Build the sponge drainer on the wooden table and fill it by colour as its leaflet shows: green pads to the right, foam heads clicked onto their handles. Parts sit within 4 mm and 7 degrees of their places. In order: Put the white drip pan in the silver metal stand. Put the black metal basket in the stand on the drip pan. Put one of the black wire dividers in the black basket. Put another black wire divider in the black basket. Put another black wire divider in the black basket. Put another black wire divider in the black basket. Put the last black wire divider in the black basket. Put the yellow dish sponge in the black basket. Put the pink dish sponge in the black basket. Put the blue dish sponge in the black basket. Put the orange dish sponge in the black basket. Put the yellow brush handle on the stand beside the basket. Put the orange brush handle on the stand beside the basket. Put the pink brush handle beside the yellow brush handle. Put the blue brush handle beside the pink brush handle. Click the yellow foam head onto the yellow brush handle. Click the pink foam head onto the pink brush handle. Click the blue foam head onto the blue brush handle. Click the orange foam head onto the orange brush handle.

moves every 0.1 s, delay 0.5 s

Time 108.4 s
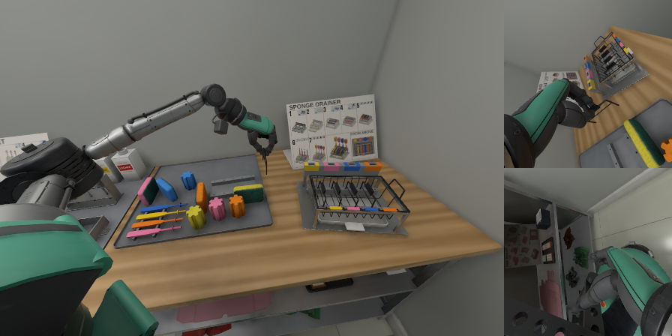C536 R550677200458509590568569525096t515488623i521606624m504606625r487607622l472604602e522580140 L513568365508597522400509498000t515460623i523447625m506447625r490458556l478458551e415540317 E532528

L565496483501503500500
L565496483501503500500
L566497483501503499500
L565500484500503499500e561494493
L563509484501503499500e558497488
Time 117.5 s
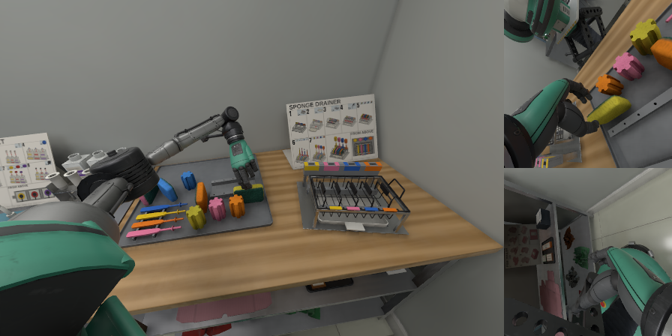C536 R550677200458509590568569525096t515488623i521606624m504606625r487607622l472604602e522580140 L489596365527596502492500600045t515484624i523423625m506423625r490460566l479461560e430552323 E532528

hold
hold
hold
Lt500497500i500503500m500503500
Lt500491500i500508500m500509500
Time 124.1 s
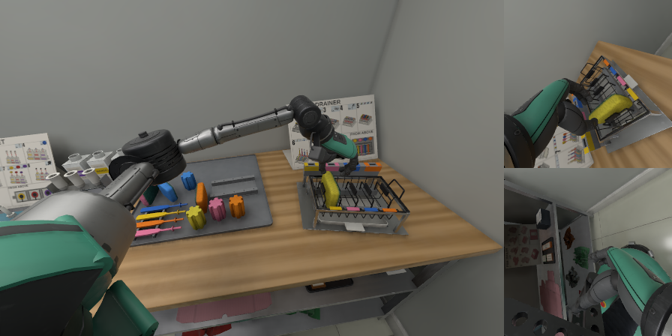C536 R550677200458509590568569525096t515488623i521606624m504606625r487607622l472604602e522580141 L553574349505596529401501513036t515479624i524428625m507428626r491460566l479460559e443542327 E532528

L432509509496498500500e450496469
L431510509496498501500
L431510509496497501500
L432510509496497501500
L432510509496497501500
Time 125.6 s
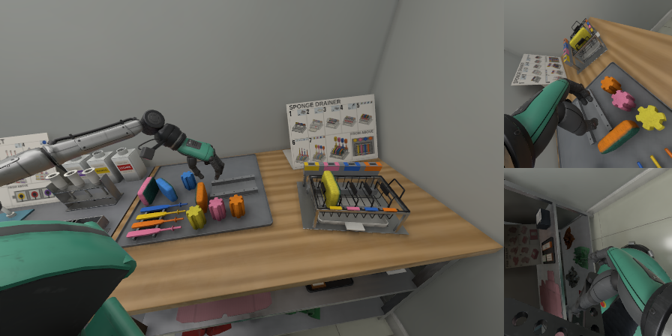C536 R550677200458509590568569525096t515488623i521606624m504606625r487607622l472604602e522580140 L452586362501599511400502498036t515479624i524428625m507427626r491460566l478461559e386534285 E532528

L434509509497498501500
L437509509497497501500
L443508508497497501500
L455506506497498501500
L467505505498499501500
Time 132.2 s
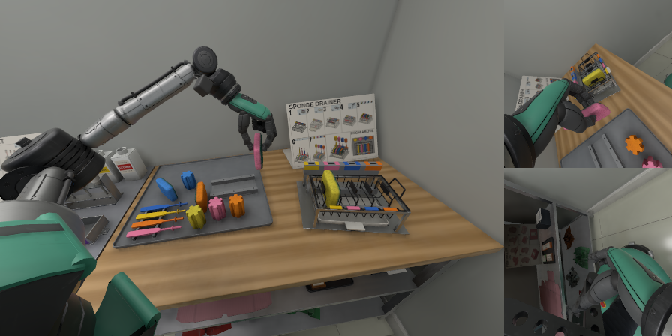C536 R550677200458509590568569525096t515488623i521606624m504606625r487607622l472604602e522580140 L508555350499600500400499505019t514471624i524437625m506437625r490458559l478460553e415536317 E532528

L568497488501502499500
L565505489501502500500
L558517490500502500500
L538536494e528510498
L517549498501501499500e506518500
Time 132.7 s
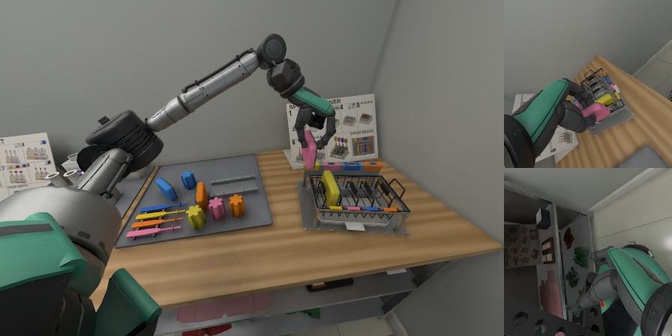C536 R550677200458509590568569525096t515488623i521606624m504606625r487607622l472604602e522580140 L542553344500600500400500509019t514471624i524437625m506437625r490458559l478460553e443533326 E532528

L503547501e493519501
L499535502
L499518501
hold
hold
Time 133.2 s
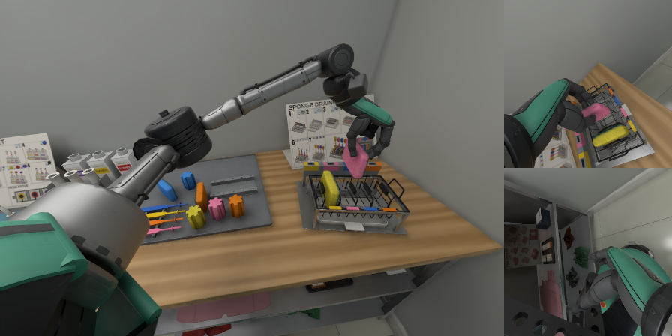C536 R549677200458509590568569525096t515488623i521606624m504606625r487607622l472604602e522580141 L566564340499600500401499512019t514471624i524437625m506437625r490458559l478460553e463536326 E532528

hold
hold
Lt501495499i499503499
hold
L499500499
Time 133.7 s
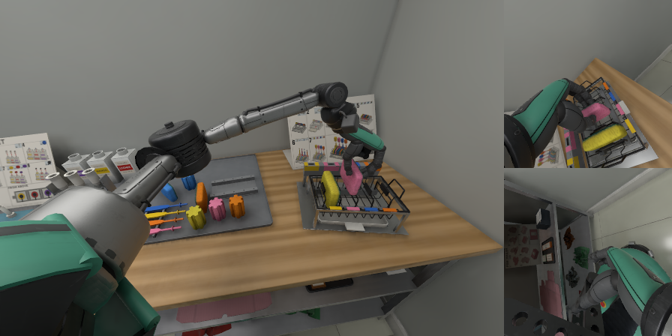C536 R550677200458509590568569525096t515488623i521606624m504606625r487607622l472604602e522580141 L566574340500600501401500513019t514471624i524437625m506437625r490458559l478460553e462540327 E532528

hold
hold
hold
L501506500501499500500
L501513500502499501500
L500520500
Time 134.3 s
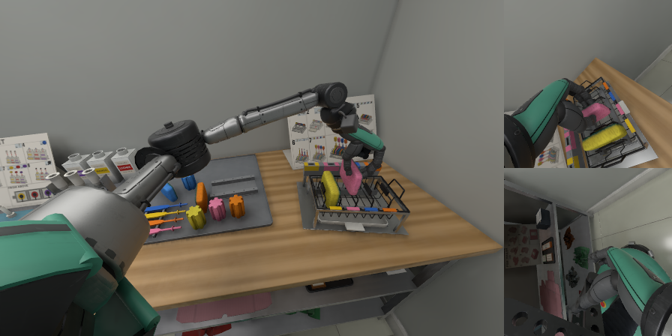C536 R550677200458509590568569525096t515488623i521606624m504606625r487607622l472604602e522580141 L566574340500600501401500513019t514471624i523437625m506437625r490458559l478460553e461540327 E532528

L500522500501500500500
L500523500
L500521500
L500518500
L500514500
L500508499
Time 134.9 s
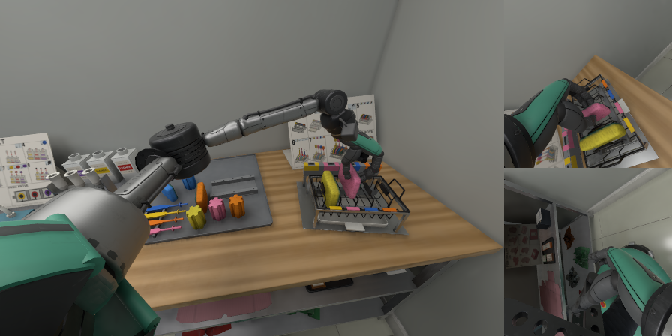C536 R550677200458509590568569525096t515488623i521606624m504606625r487607622l472604602e522580141 L566580340499600502401499512019t514471624i523437625m506437625r490458559l478460553e461543327 E532528

hold
hold
hold
Lt501497500i500501500m500501500
Lt500501500i500500501m500501500
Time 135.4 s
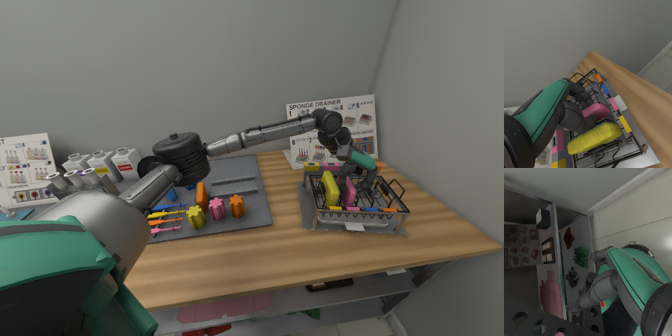C536 R550677200458509590568569525096t515488623i521606624m504606625r487607622l472604602e522580140 L566589340500600503401499512019t514471624i523437625m506437625r490458559l478460553e461547326 E532528

L499501500i500499500m500499500
Lt500502500i500498500m500498500
Lt500502500m500497500
Lt500503500i500497500m500497500
Lt501506500i500494500m500493500r500500502l500500502
Lt501506500i500494500r500500503l500501504
Lt501505500r500499504
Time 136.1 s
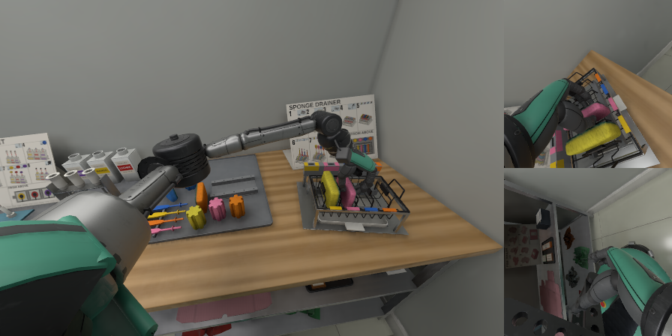C536 R550677200458509590568569525096t515488623i521606624m504606625r487607622l472604602e522580141 L566589340500600503401499512022t514473624i523436625m506436625r490458559l478460553e460547326 E532528

Lr500500502l501501503
L500495500t501500500r500500502
L500485500l501500502
L500470500t500499500r500500502e501485501
L501455500500499500500r500501501l500500501e503477501
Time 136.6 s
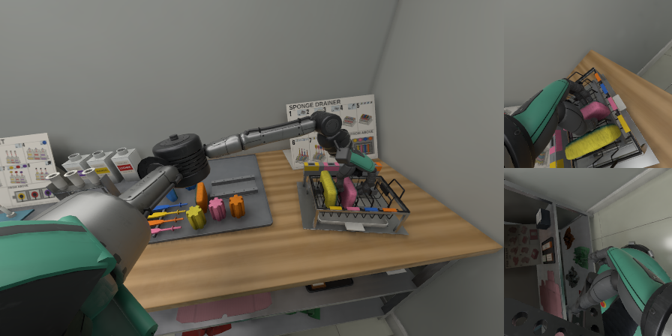C536 R550677200458509590568569525096t515488623i521606624m504606625r487607622l472604602e522580140 L566589340500600503401499512036t514479624i523429625m506428625r490458562l478461557e460547326 E532528

L491451502501497500500r500501501
L473460506501494501500
L454479511502492501500r500501501
L442499514502491501500
L436513515502490501500e439504494
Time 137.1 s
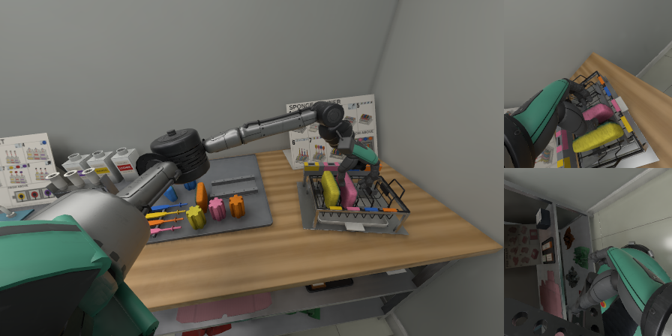C536 R550677200458509590568569525096t515488623i521606624m504606625r487607622l472604602e522580140 L566578340500600503401499511036t515479624i523428625m506428625r490458565l479461559e461541327 E532528

L435518515502490501500e439504489
L436520514502490501500e442505484
L436520514502490502500e444505479
L436519515502490502500
L436519515502490501500
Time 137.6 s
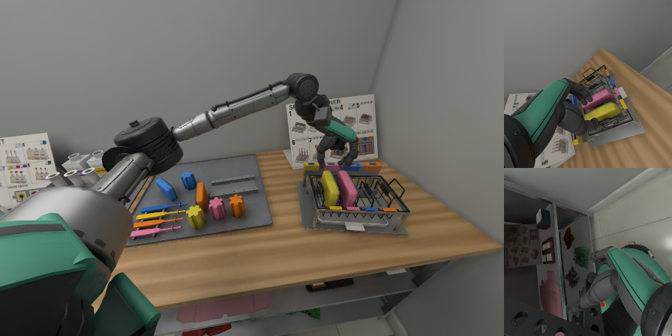C536 R550677200458509590568569525096t515488623i521606624m504606625r487607622l472604602e522580140 L544570346498600506400499498036t515479624i523428625m506428625r490460566l479461559e440538326 E532528

L436519514502490501500
L437520514502490502500
L444527513502491502500
L456537510501492501500
L471540507501494501500
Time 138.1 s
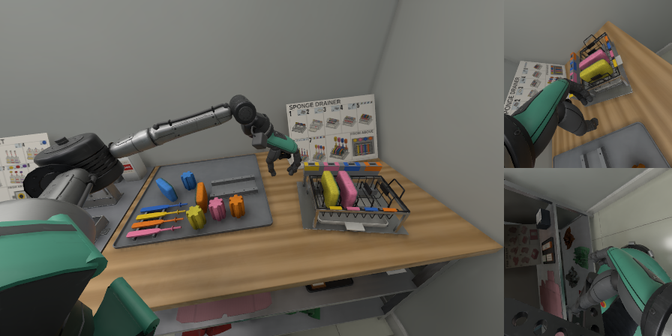C536 R550677200458509590568569525096t515488623i521606624m504606625r487607622l472604602e522580140 L512580353496599510402498480036t515479624i523428625m506428625r490460566l479461559e412540315 E532528

L486535503
L496523501
L499511500500499500500
L500502500
hold
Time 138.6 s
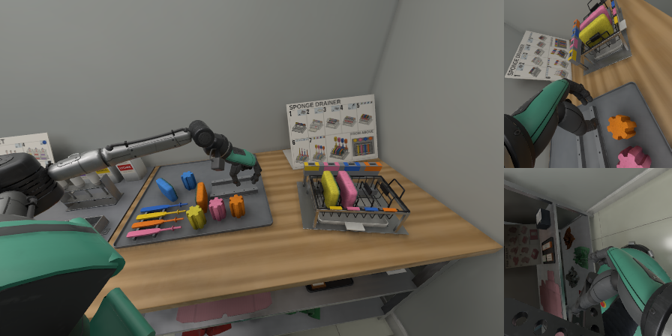C536 R550677200458509590568569525096t515488623i521606624m504606625r487607622l472604602e522580140 L487595359493599512406497465036t515479624i523428625m506428625r490460566l479461559e396540301 E532528

hold
hold
hold
L501499500
hold
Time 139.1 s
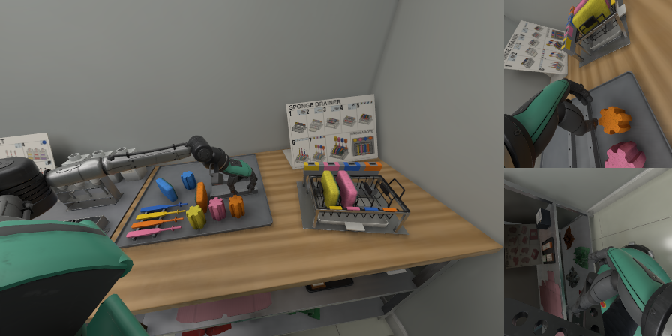C536 R550677200458509590568569525096t515488623i521606624m504606625r487607622l472604602e522580140 L485601359492599512407497464036t515479624i523428625m506428625r490460566l479461559e396541301 E532528

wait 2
R500498500e496500502 L500497500
R501492501e489497506 L500491500501500500500e500493499
R501485502e484492508 L500483500e500486498
R500477502501500499500e483486508 L500476500e500482498
R500473500e483481506 L500471499e500481498
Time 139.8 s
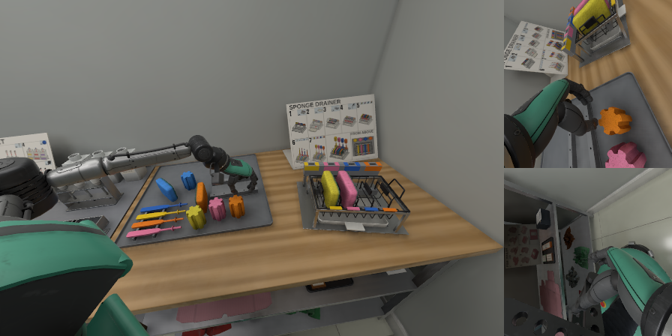C536 R550677200458509590568569525096t515488623i521606624m504606625r487607622l472604602e522580140 L486601359492599512407497464036t515479624i523428625m506428625r490460566l479461559e396541301 E532528

R500472500e486480504 L499473499e500480498
R500476500e490481503 L500476500e500481498
R500479500e493483503 L500480500e501482499
R500478500e493483503 L500479500e501482499
R500478500e493482503 L500479501e501482499
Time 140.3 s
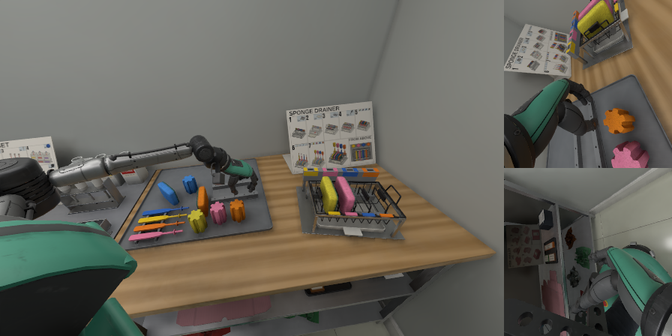C534 R551677203458508591569568525096t515488623i521606624m504606625r487607622l472604602e516582146 L487600362492599513407498464036t515479624i523428625m506428625r490460566l479461559e398541303 E532528

R500479499e494482503 L500479500e501483499
R499479499e493482504 L501479500e501484499
R499479499e493482505 L500480500e501485499
R500482500e495485507 L500484500e502486499
R500490500499500501500e497491508 L500491500e502491499
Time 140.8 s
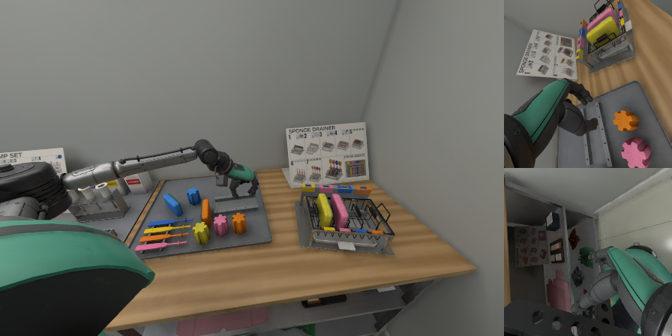C532 R554677208458508591569568525096t515488623i521606624m504606625r487607622l472604602e514585152 L490601366492599513407497464036t515479624i523428625m506428625r490460566l479461559e401545307 E532528

Re498497506
L500501500
R500499500
hold
hold
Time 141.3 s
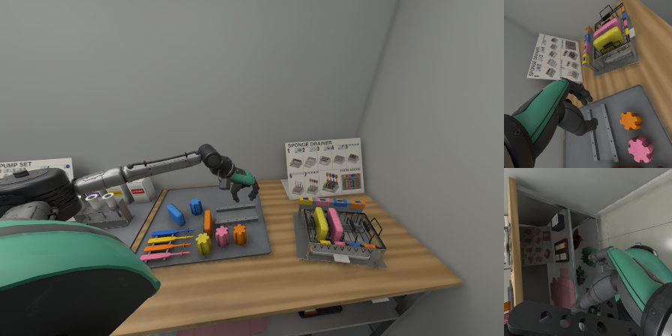C531 R556680210459509591569568525096t515488623i521606624m504606625r487607622l472604602e513589158 L493604370492599513407497464036t515479624i523428625m506428625r490460566l479461559e403550309 E532528

L489502503500499501500t500503500i501496500m500497500
L477506506501496501500t500505500i501495500m500495500
L462510509501493501500
L452513511502492500500i500498500
L444515513502491501500
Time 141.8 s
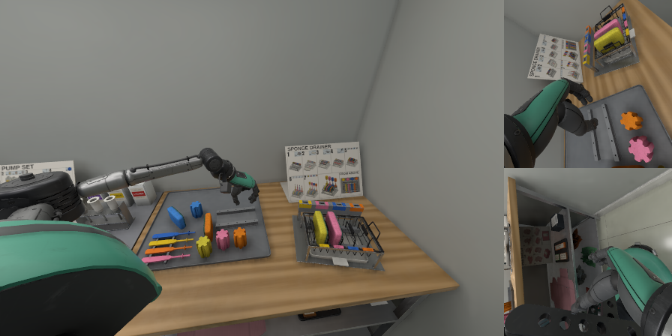C530 R556681210459509591568569524096t515488623i521606624m504606625r487607622l472604602e513590159 L493605370492599513407497464036t515479624i523428625m506428625r490460566l479461559e404551310 E532528

L441516514503490501500
L440516515503489501500
L439516515503490501500
L439516515502490501500
L439516514502490501500
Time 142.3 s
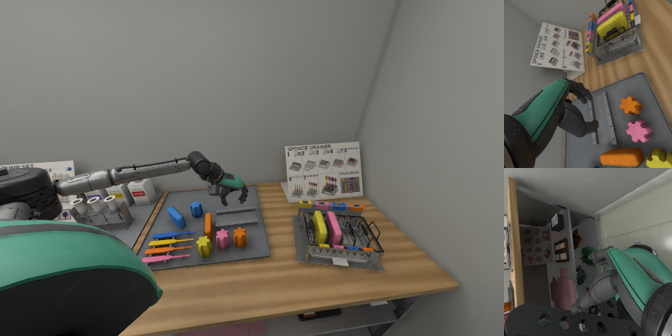C530 R556680210459509591568569524096t515488623i521606624m504606625r487607622l472604602e513590159 L476609374490599514410497456045t514484624i524423625m506423625r490460566l479461559e396542302 E532528

L439516515502489501500
L440516514503489501500
L444516514503490501500
L449514512503491501500
L460511510502493501500
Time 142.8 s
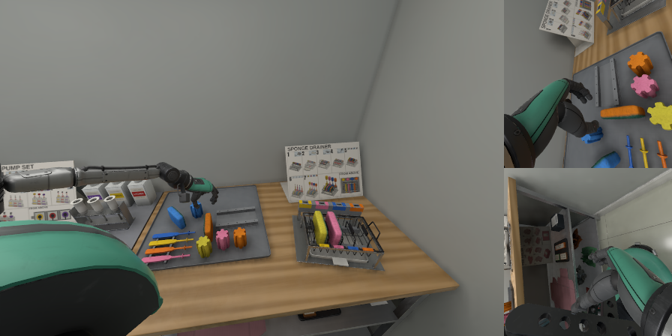C530 R556680210459509591568569524096t515488623i521606624m504606625r487607622l472604602e513590159 L446618382486598516420498440046t514484624i524423625m506423625r490460566l479461559e392533296 E532528

L471507506501495501500
L485503504
hold
L500500500
hold
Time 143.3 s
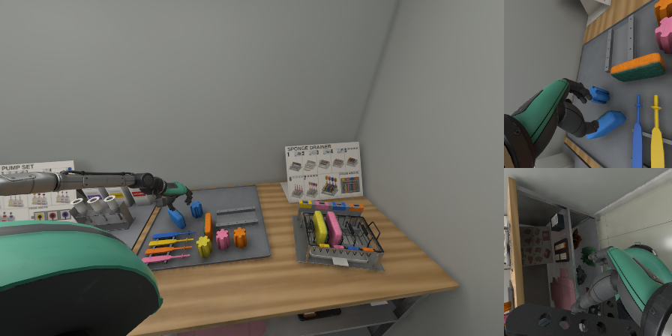C530 R556680210459509591568569524096t515488623i521606624m504606625r487607622l472604602e513590159 L417626388482597517431500427046t514484624i524423625m506423625r490460566l479461559e392534295 E532528

hold
L500506500
L500514500
L501520500500499500500
L501520500
